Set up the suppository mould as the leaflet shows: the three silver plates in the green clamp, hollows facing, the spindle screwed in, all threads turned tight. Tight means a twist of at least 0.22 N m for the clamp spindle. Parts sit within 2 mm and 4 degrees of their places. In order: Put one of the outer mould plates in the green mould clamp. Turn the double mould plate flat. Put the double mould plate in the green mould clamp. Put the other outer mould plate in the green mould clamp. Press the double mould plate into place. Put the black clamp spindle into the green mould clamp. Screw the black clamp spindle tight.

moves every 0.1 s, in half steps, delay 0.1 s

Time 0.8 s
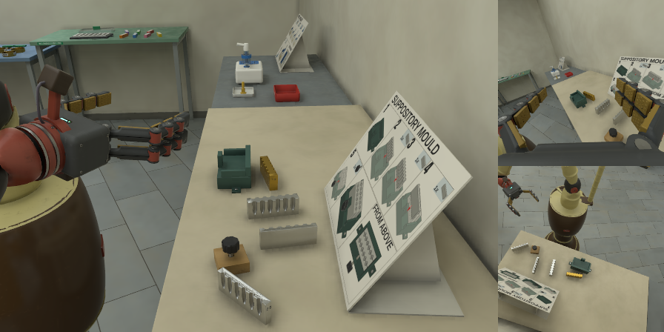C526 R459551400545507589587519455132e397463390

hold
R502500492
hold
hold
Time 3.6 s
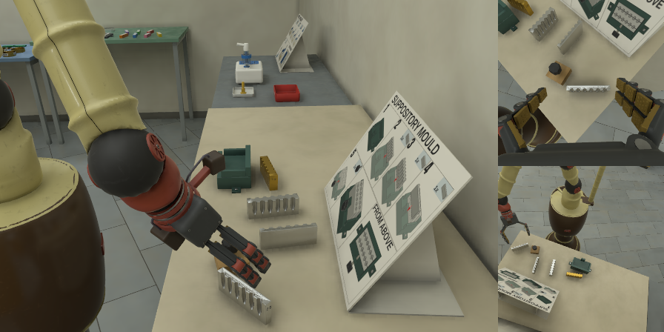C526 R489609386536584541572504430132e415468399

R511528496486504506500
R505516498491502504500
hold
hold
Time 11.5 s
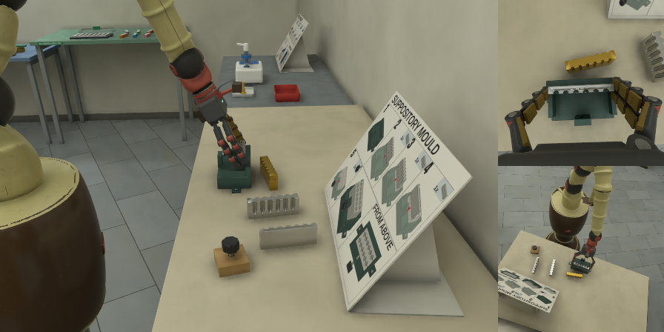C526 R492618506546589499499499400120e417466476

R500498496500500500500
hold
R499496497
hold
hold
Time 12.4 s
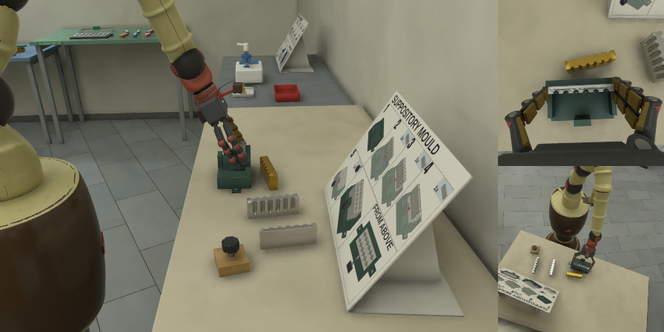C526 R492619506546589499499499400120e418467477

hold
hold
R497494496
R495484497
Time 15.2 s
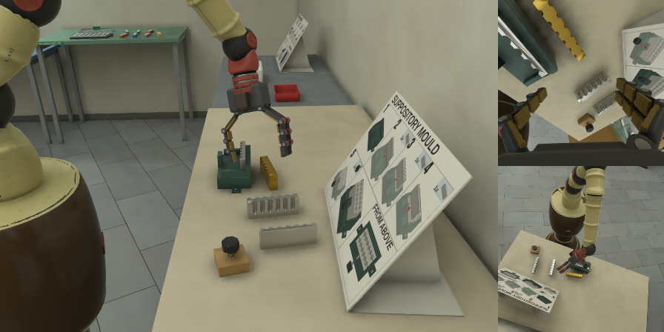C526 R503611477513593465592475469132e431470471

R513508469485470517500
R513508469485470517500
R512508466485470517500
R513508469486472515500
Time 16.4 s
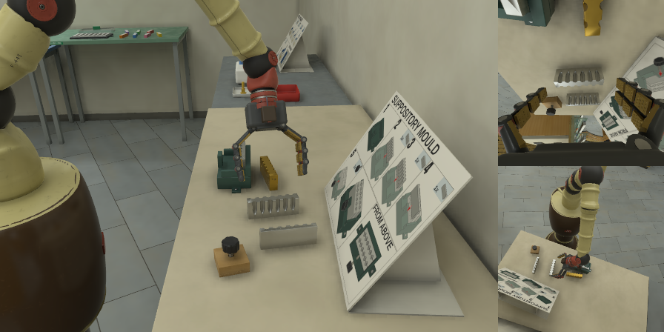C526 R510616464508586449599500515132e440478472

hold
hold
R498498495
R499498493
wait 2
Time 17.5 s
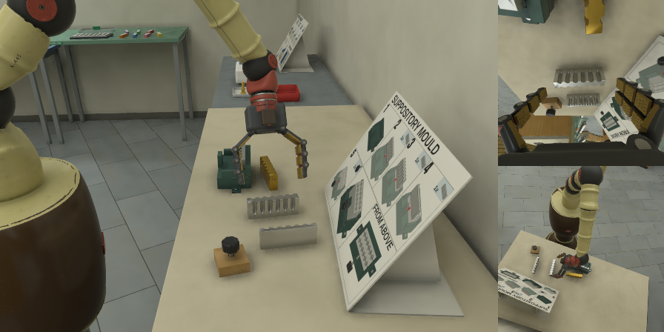C526 R510618462508586449599500515132e441479471

R497532483
R497524487500500500500
R498516490
R499508493
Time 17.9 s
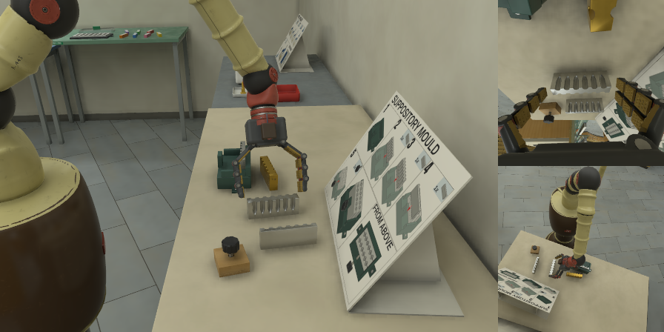C526 R510625459507586449599500515132e445483471

R500502496
hold
R499498497500500500476
hold
hold
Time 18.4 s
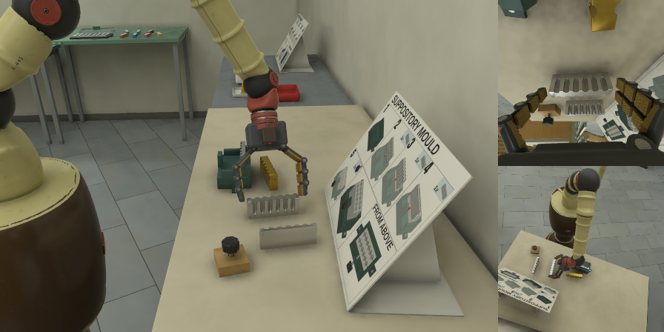C526 R510626458507586449599500515132e446483471

hold
hold
hold
hold
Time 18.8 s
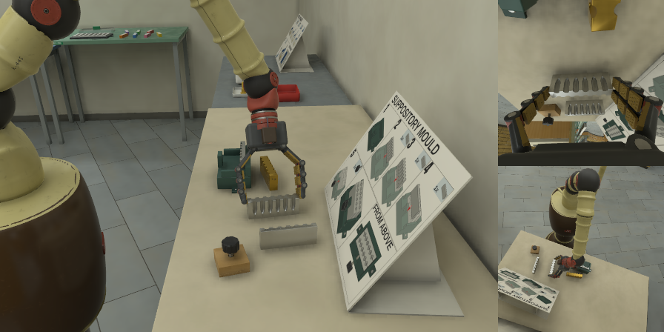C526 R510626458507586449599500515120e446483471

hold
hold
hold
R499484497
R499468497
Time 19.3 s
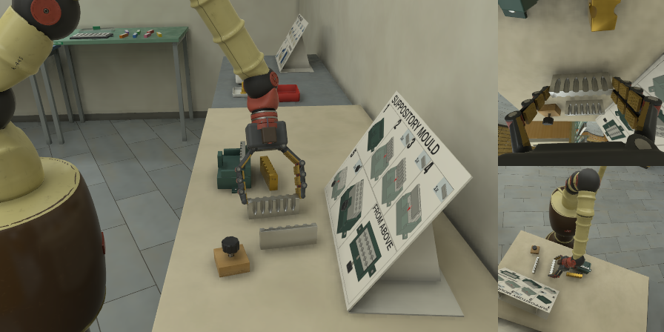C526 R510626458507586449599500515120e446483471

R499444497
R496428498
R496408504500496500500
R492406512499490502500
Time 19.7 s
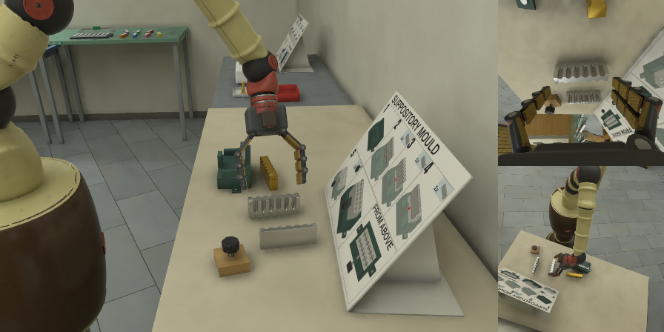C526 R510614459508586450599500516120e440477469

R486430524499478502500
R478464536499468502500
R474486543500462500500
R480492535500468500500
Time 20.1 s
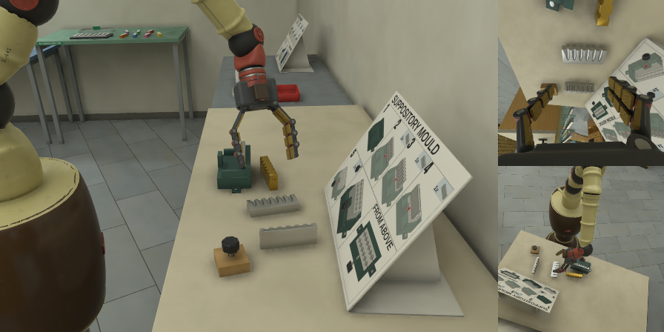C526 R506602466519586452593500537108e427467468

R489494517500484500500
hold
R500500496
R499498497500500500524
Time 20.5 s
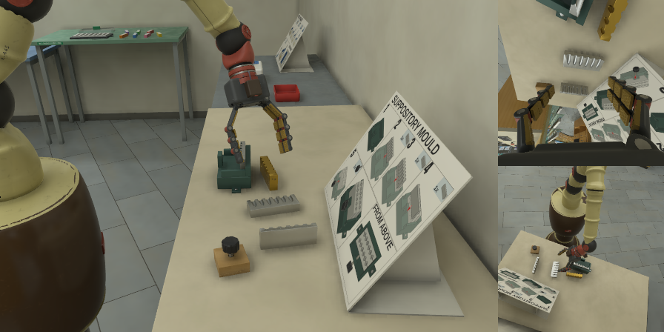C526 R505602468522586454590500544108e425466469

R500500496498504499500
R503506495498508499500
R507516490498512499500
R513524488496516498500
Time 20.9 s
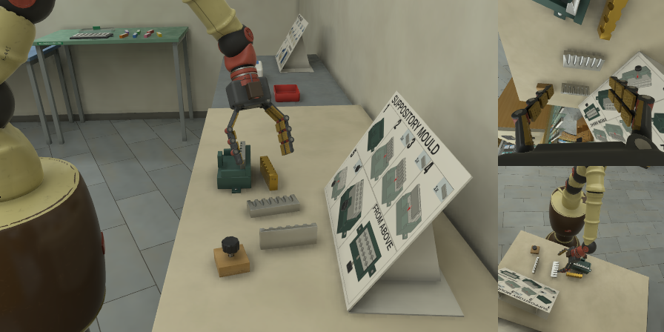C526 R506604468520585452592500539118e428468470

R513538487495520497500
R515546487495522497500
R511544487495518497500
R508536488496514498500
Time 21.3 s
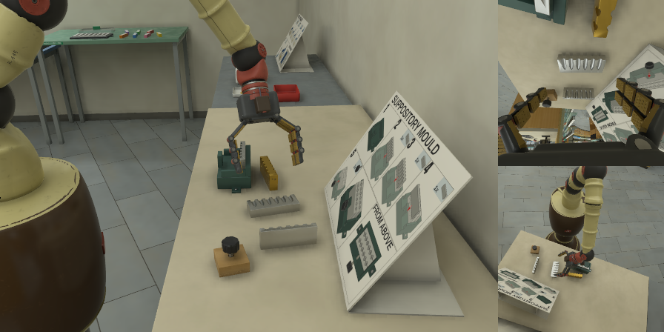C526 R509613466513583446597501525132e437476474

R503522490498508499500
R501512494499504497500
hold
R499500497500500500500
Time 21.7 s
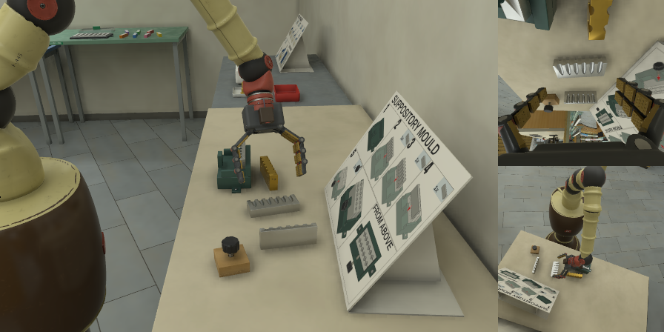C526 R510617465512582444598500520132e440480475

hold
R499498497
R499500497
R496508498
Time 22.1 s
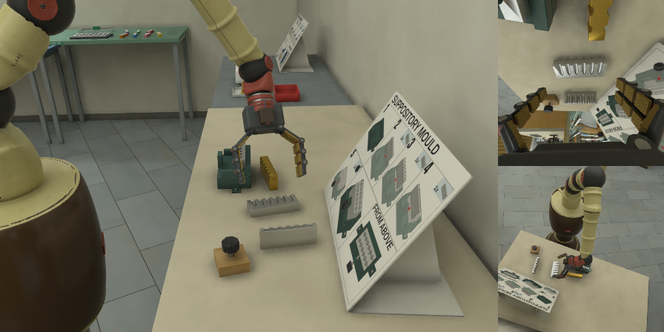C526 R510617465511582444598500521132e441480475

R496520498
R498530499
R499536497
R499538497
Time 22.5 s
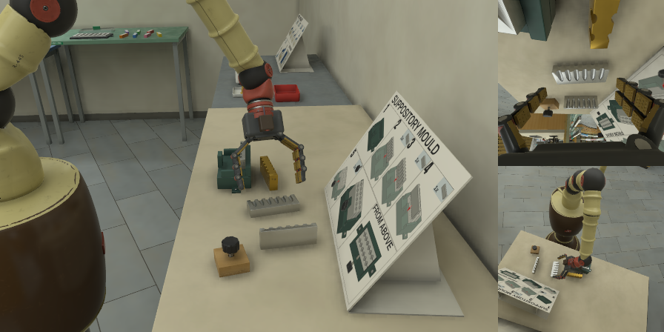C526 R510622465511582444598501520132e443483476

R499536497
R498530499
R496522498
R496514498
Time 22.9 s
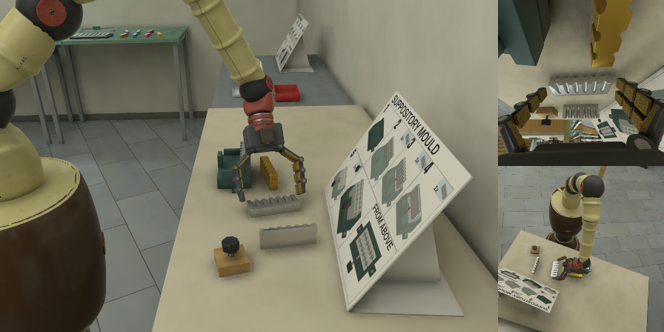C526 R510631465511582444598501520132e447488478

R499506497
hold
hold
R499496497501498498476
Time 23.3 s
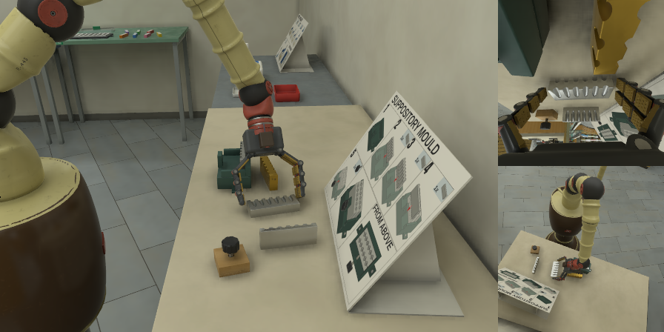C526 R510632465511582444598500521132e447489478

hold
hold
hold
hold
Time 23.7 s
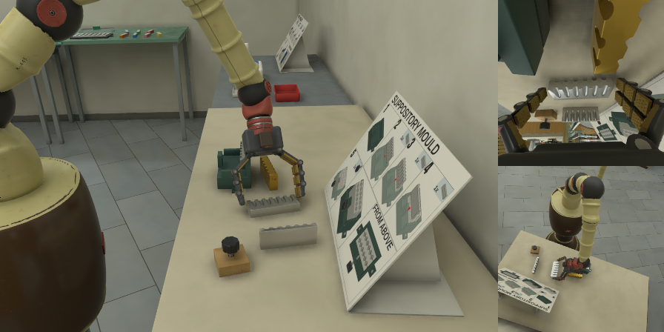C526 R510632465513582444598500521132e447489478

hold
hold
hold
hold
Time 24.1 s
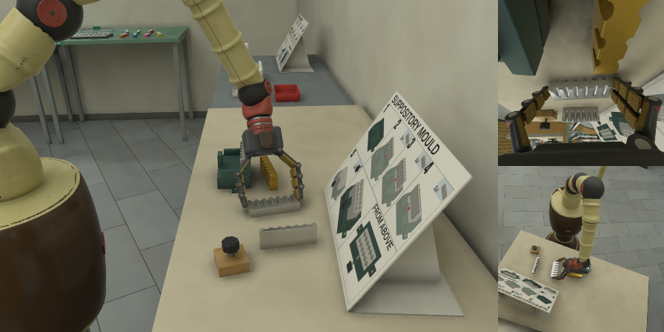C526 R510632465513582444598500521120e447489478

hold
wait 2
R499484497
R499468497
R499446497
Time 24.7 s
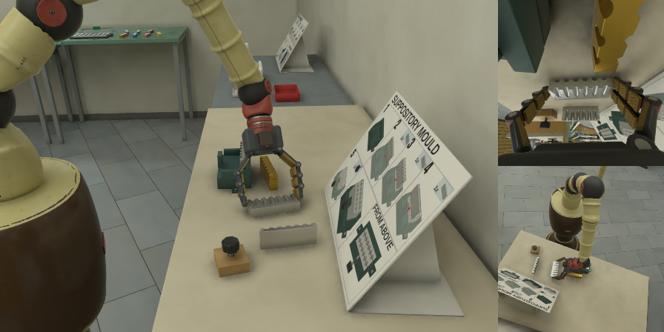C526 R510630465513582444598500522120e447488478

R496434498503502499500
R499438497511508492500
R500454496519512485500
R501474494525514481500
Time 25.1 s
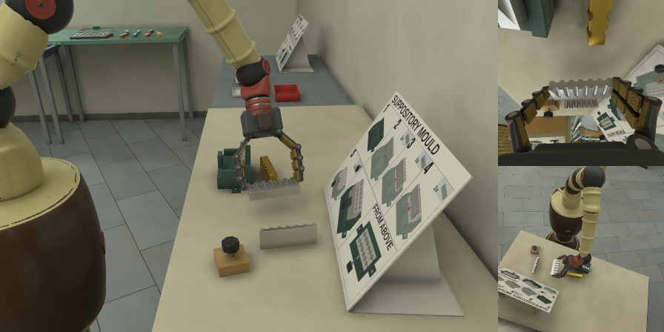C526 R510618465515585450598492517120e439478473

R500484496527514478500
R498490495527514478500
R498490495529514478500
R498490495528516480500
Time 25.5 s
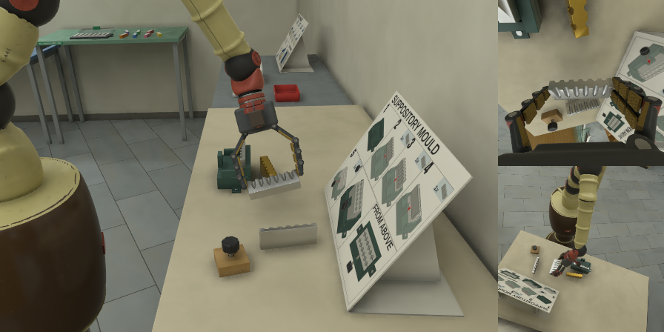C526 R510616464525590465597474503120e433470465

R498490495529516481500
R498490495529514481500
R498490495530514484500
R498492495530516484500
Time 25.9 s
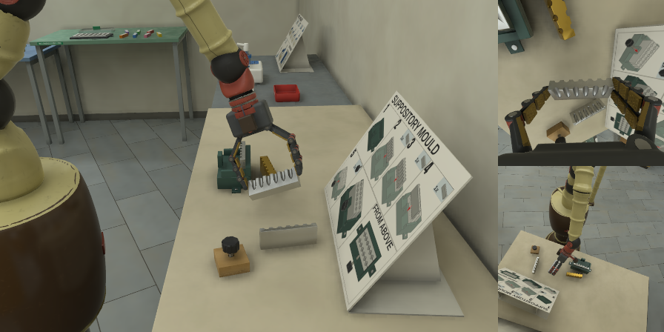C526 R510615463534592480592463488120e429467460

R498494495532516485500
R498494495531514487500
R496494494533514487500
R496494496532514489500
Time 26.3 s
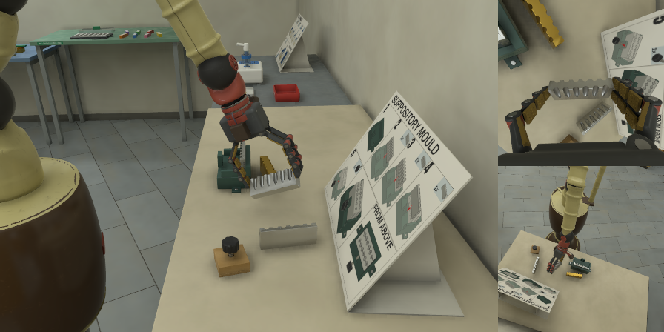C526 R510615463543590499585459466120e424465452

R494496495531512491500
R496496496530512493500
R496498496532514494500
R498496495533514492500
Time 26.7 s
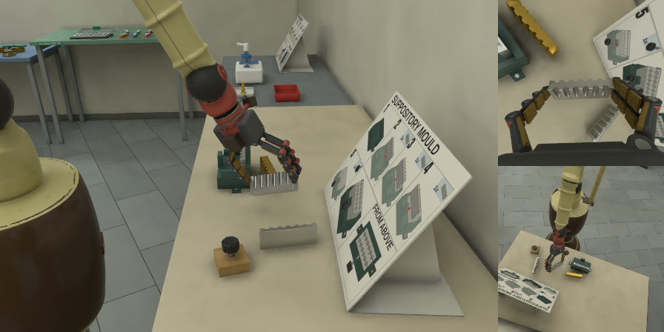C526 R509615462548587513579464451120e418468447

R498496495535514493500
R496496494536512495500
R498498495535512497500
R498502495535512497500
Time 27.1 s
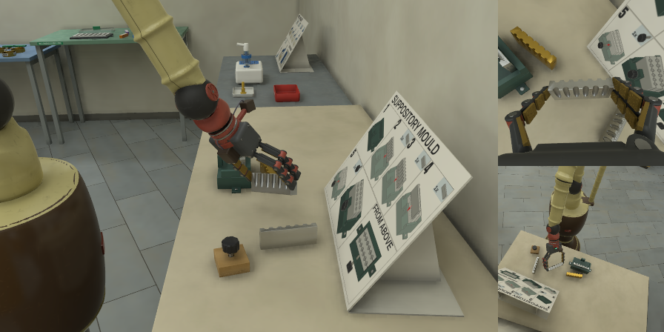C526 R509615462554578532571477434120e417473440

R497500496535510497500
R496500496535510497500
R496500496532510498500
R497510496525508499500
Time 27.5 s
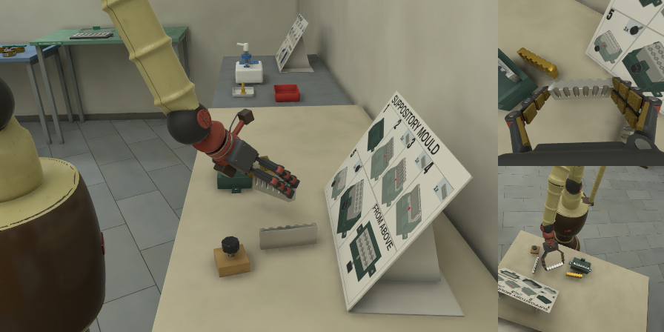C526 R509616461558567546565494425120e421477434

R496522498516504499500
R496526498510502498500
R496520498
R497508501
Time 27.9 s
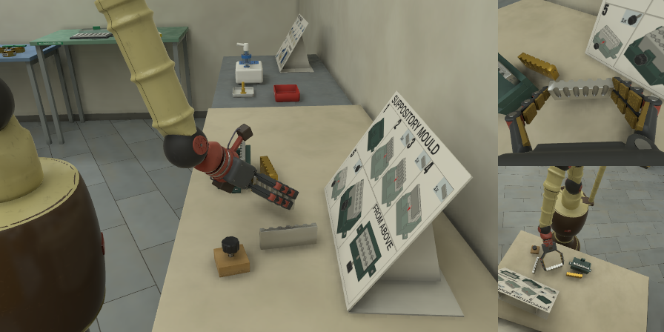C526 R509621460560562550564500423120e426483432

hold
hold
hold
hold
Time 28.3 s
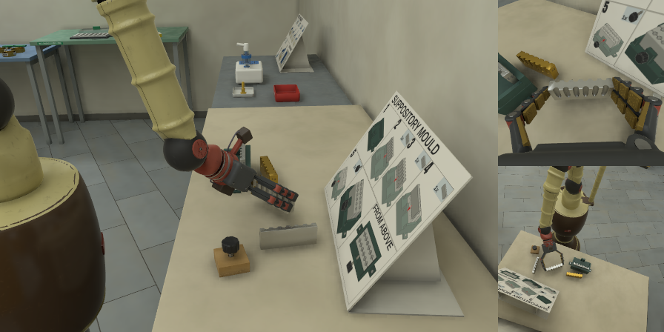C526 R509622461560563550564500423120e426483432

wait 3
R497496501
hold
hold
R497500501
R498504504
R498510504
R501512503
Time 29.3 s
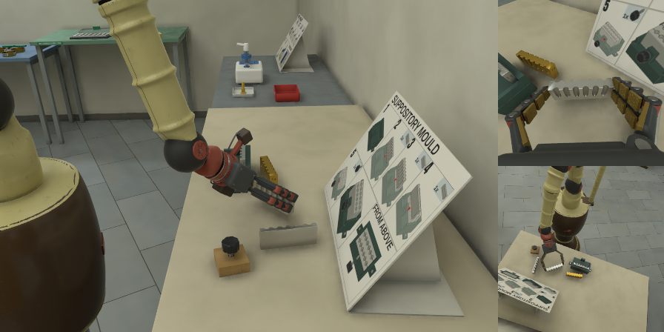C526 R509623461560563550564500423120e428485432

R499512502498502499500
R497510501
R496504500
R498500499
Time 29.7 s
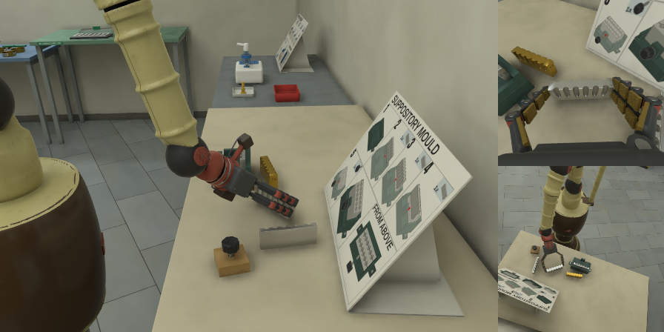C526 R509627462560563549563499423120e429487433

hold
hold
hold
hold
R497498501500500500512
